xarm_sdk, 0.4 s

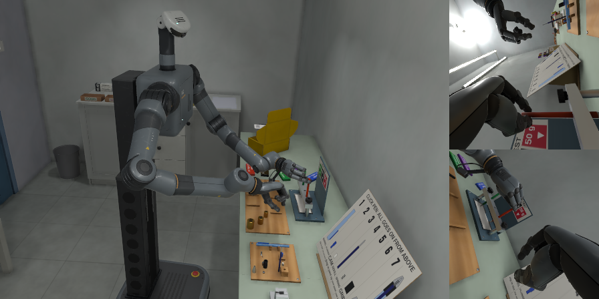R 555 -238 150, 53 -4 -85, 67 64 39, 8, tips 16 29 124, 25 63 125, 6 44 75, -13 40 67. L 670 -23 159, 95 -25 -21, 13 87 -47, 0, tips 16 -37 123, 24 -55 125, 6 -44 65, -13 -42 58. Base. Camera 489 -1420 897, -12 90 -41, 99 15 4
right.set_servo_cartesian([554.7, -237.9, 150.0, 155.5, 21.2, 124.4])
right.set_gripper_position(70)
right.move_thumb(16.4, 29.1, 123.5)
right.move_index(25.0, 63.1, 125.0)
right.move_middle(5.6, 43.8, 75.1)
right.move_ring(-13.1, 40.2, 67.3)
left.set_servo_cartesian([670.1, -23.0, 158.5, -113.7, 59.2, -125.7])
left.set_gripper_position(0)
left.move_thumb(16.2, -36.6, 123.4)
left.move_index(24.2, -55.3, 125.2)
left.move_middle(5.6, -44.3, 65.3)
left.move_ring(-13.5, -42.2, 58.4)
base.move(0.0, 0.0, 0.0)

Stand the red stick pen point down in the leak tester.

right.set_servo_cartesian([554.6, -237.9, 150.1, 155.5, 21.1, 124.4])
right.set_gripper_position(72)
right.move_thumb(16.3, 29.3, 123.5)
right.move_index(24.9, 63.2, 125.0)
right.move_middle(5.6, 43.7, 75.1)
right.move_ring(-13.1, 40.2, 66.7)
left.set_servo_cartesian([669.5, -23.1, 140.8, -113.8, 59.2, -125.7])
left.move_thumb(17.2, -38.6, 122.4)
left.move_index(24.2, -53.3, 124.3)
left.move_middle(5.6, -44.3, 65.4)
left.move_ring(-13.3, -42.2, 58.3)
